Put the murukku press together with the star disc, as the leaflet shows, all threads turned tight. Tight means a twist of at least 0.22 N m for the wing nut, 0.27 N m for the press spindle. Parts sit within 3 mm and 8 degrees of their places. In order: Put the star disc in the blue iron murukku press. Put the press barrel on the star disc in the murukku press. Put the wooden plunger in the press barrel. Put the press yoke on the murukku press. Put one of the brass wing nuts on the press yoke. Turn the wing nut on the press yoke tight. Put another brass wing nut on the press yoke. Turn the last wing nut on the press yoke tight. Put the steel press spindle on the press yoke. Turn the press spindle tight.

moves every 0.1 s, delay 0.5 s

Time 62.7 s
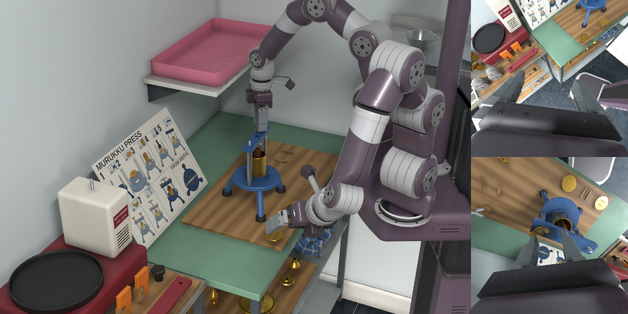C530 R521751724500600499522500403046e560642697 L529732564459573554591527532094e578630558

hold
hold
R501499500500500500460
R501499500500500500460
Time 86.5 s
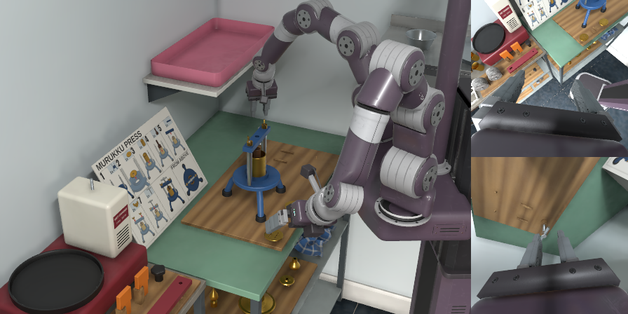C530 R519766772494595530402500479033e555663719 L529732564459573554591527532094e578630558

R503513513503500501500
R501504505
hold
hold
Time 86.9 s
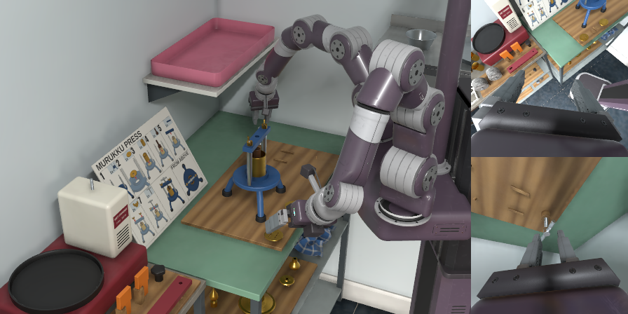C530 R521783789493593537402500479033e554679728 L529732564459573554591527532094e578630558

R501499499
hold
hold
hold
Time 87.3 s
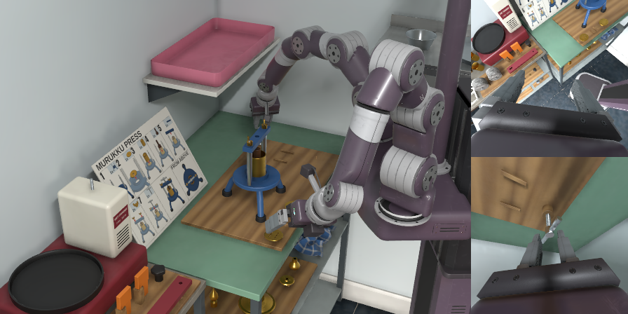C530 R522787793492592539402500479033e554684730 L529732564459573554591527532094e578630558

hold
R501500499500504500518
R501502500500508500500
R500504501500512500500
R499506501500515500500
R499506501500517500500
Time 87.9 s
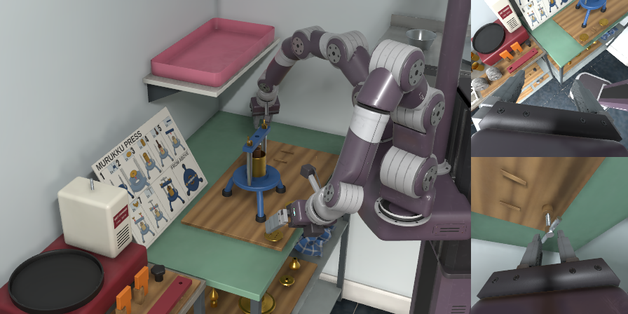C530 R522787793492592539402500479033e554684730 L529732564459573554591527532094e578630558

R500506502500517501500
R500507502501515501500
R501508502501512500500
R502509504501508500500
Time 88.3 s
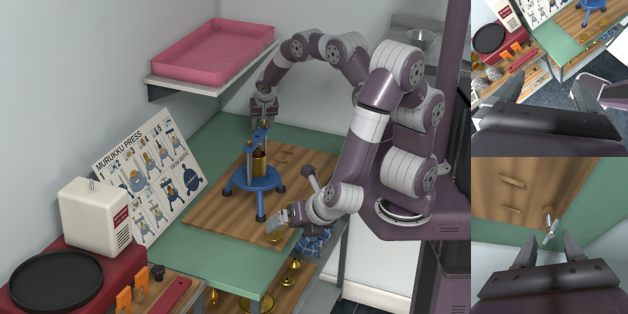C530 R522789793498592540400500493051e552688730 L529732564459573554591527532094e578630558

R502510504
R501505503501501500500
R501501500
hold
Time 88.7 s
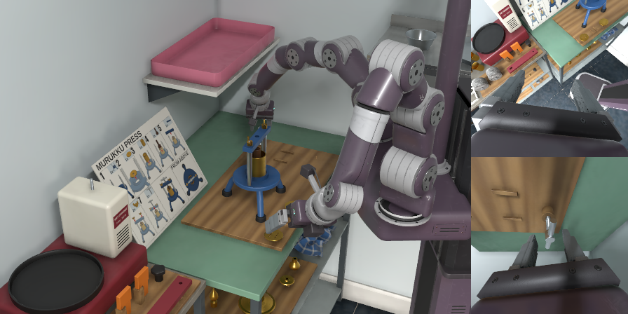C530 R521793794508592539402500519051e550695730 L529732564459573554591527532094e578630558

hold
hold
hold
R501499499500500500460
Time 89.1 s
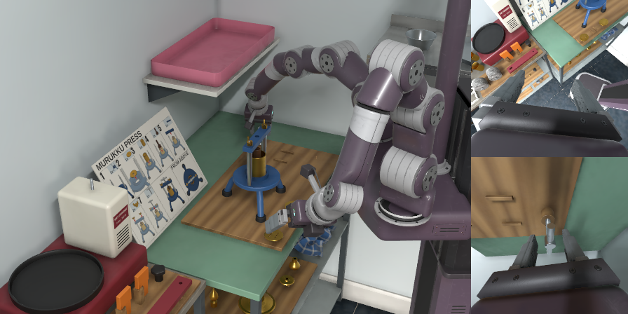C530 R521796796509591540403500523051e549699730 L529732564459573554591527532094e578630558

R501498499500500500460
R501498499500500500466
hold
R501496500500496500500
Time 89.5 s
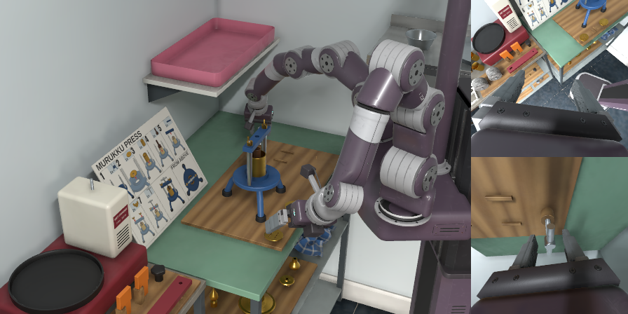C530 R521796796509591540403500523051e549699730 L529732564459573554591527532094e578630558

R501491500500489500500
R500485500500481501500
R500480499500475500500
R501472494500476500500
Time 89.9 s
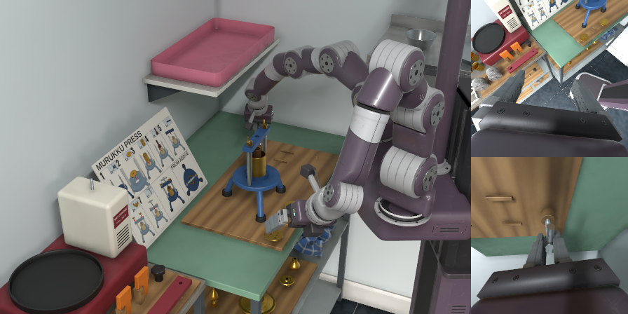C530 R522796795510591540403500523019e549699730 L529732564459573554591527532094e578630558

R503463486500481500500
R505460475499487500500
R507463464499491499500
R509466457499494499500
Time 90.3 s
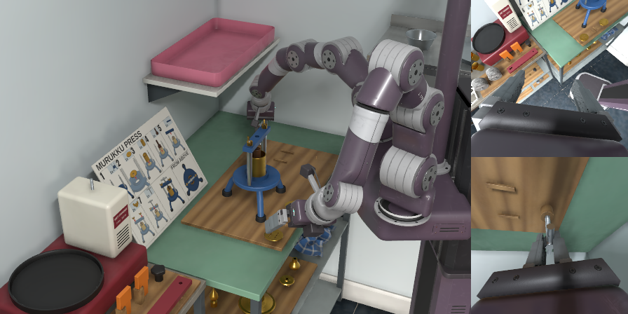C530 R521791796499591541400500496019e552691731 L529732564459573554591527532094e578630558

R509468455499495500500
R509468456499494500500
R509468456499494499500
R509469456498494499500
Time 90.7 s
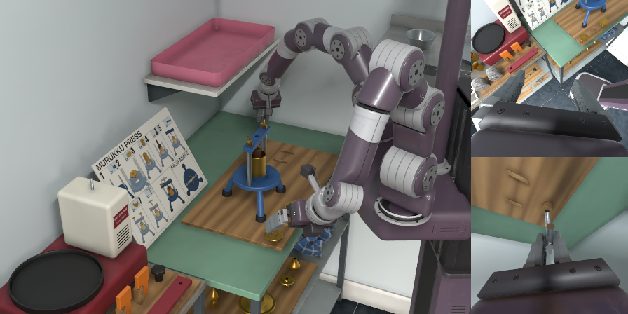C530 R523774784489591539404500473019e557672725 L529732564459573554591527532094e577630558

R509469455498494500500
R508468455499494500500
R508469455499494499500
R507470454499494499500
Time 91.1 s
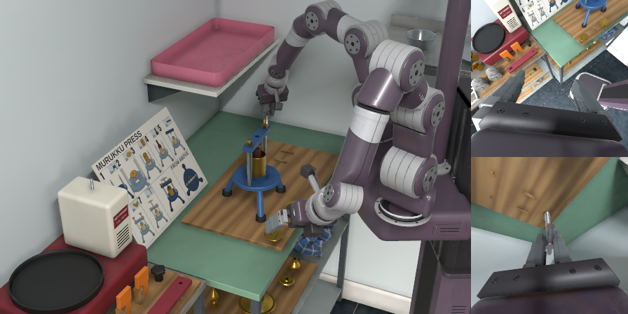C530 R526761767486591538406500466019e563655710 L529732564459573554591527532094e578630558

R506470454499493500500
R506471454499493500500
R504472454499493500500
R500475453499492500500
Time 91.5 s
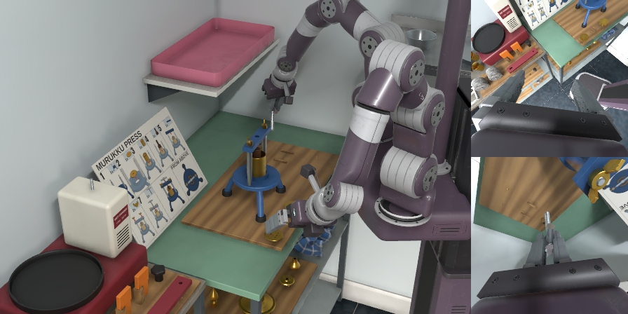C530 R530748748483592536410500457019e571642695 L529732564459573554591527532094e578630558

R494480451499490500500
R482488460499490500500
R467497478499493500500
R462502494499496500500
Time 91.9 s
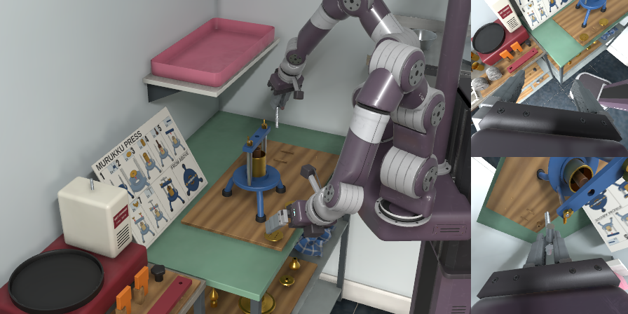C530 R532735728479591535415500448019e584633680 L529732564459573554591527532094e578630558

R468504504500498501500
R480503506
hold
R500498500
